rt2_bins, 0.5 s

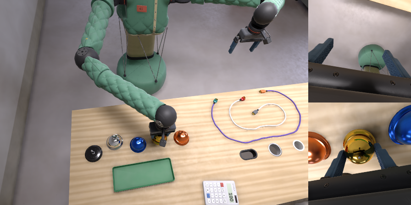R 995 -76 38, 0 0 -100, 0 -100 0, 63. L 672 400 233, 0 0 -100, 0 -100 0, 110. Camera 1291 -228 901, -48 16 -86, 18 98 8

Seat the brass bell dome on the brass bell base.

0 128 128 122 128 128 128 56 128 128 128 128 128 128 0
